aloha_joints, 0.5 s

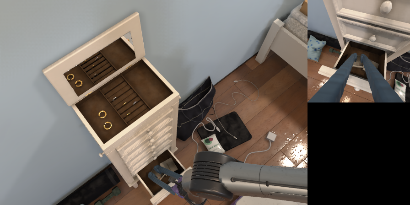R joints -39 112 73 25 -42 3, 675 374 342, 60 12 -79, 20 -98 1, 19. Torso joints 343. Camera 384 515 1912, 37 -23 -90, -62 -79 -5
[-0.682, 1.963, 1.271, 0.434, -0.738, 0.055, 0.10, 0.343]

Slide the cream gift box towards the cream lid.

[-0.690, 1.963, 1.266, 0.469, -0.730, 0.054, 0.12, 0.343]
